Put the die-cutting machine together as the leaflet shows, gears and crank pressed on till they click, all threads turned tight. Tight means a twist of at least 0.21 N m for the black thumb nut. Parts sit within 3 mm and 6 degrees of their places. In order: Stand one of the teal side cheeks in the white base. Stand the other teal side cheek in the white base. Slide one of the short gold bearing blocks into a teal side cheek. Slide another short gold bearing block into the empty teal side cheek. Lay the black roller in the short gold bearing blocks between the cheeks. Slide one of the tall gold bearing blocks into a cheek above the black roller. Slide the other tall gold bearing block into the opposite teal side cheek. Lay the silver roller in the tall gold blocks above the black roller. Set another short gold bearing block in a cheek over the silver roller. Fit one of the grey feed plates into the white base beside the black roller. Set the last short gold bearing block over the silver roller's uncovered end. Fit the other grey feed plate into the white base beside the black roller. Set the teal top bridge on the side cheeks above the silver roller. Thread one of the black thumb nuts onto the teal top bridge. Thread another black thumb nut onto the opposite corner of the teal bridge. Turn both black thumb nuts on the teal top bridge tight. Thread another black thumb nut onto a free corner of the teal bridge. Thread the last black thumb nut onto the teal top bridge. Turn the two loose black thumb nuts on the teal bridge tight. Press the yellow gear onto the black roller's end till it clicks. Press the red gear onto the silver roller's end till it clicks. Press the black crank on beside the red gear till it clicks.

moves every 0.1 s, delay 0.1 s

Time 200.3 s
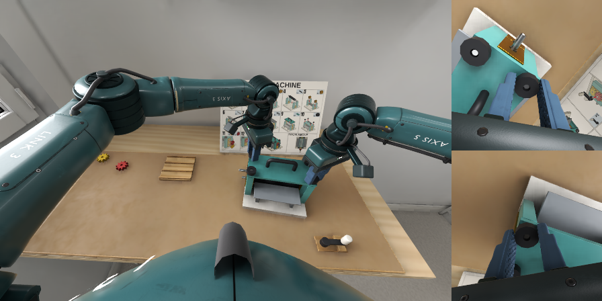C545 R566599322500600500404500471027e625543276 L526599345502600500487500599028e456535315

R500500500500555499500 L500501500500555500500
R500500500499555499500e500498501 L500501500500554501500
R500500500499555499500 L500501500500554500500
R500500500499555499500 L500501500500555500500
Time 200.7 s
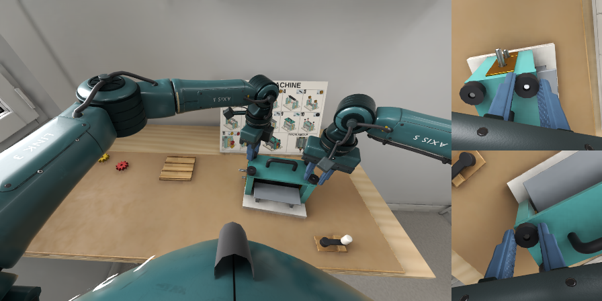C545 R566599322500600500415500552027e625544276 L526599345502600499564499577028e456536315

R500500500499554499500 L500501500500555500500
R500500500499555499500 L500501500500555500500
R500500500499555499500 L500501500500554500500
R500500500499555499500 L500501500500555500500
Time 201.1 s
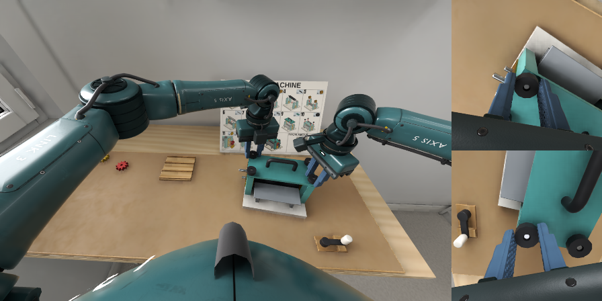C545 R566599322500600500481500598027e625544276 L526599345501600499600499504028e457537315

R500500500499551499500e499498502 L500501500500552500500
R500500500499532500500 L500501500500532500500
L500501500500511500500
hold
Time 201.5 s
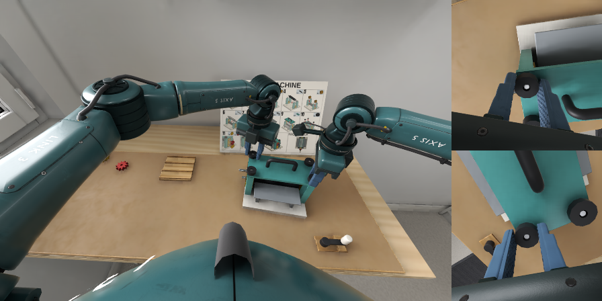C545 R566600323501600500539500592027e625544276 L526599345501600499585499447028e457538315

hold
R500500500499477500510 L499501500500477500510
R500500500499454500509 L499501500500454500508
R500500500499446501500 L500501500500446500500
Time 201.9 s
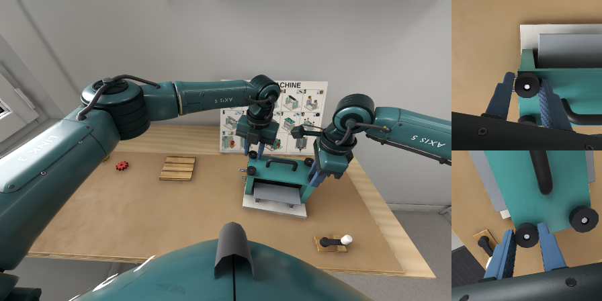C545 R566600323501600500516500599033e625544276 L526599345501600498595499469036e457538315

R500500500500446501500 L500500500500445500500
R500500500500445500500e501496500 L500499500500445500500
R500500500500445500500 L499499500500446500500e498494500
R500500500500445501500 L499500500500445500500
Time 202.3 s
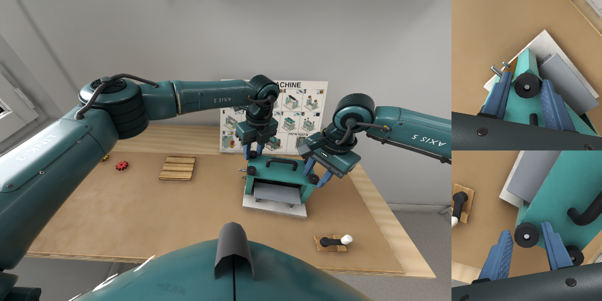C545 R566599323501600499438501578036e625543276 L526599345502600498587499549036e457537315

R501500500500445501500 L500500500500445500500
R500500500500446500500 L500500499500446500500
R500500500500446500500 L500500500500446500500
R500500500500445500500e500498500 L500500500500445500500
